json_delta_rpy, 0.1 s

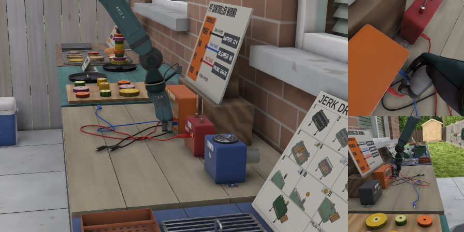R 597 -297 30, 43 44 -79, -33 -74 -59, 6, tips 18 32 106, 18 62 107, 6 43 70. Base. Camera -382 -1611 514, 59 77 -26, 80 -61 1

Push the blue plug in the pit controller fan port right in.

{"arm": {"position": {"x": -2.5, "y": -0.8, "z": 1.8}, "rotation": {"roll": 0.0, "pitch": 0.0, "yaw": -0.3}, "grip": 0.15, "index": {"index_x": 0.0, "index_y": -1.1, "index_z": -0.2}}}
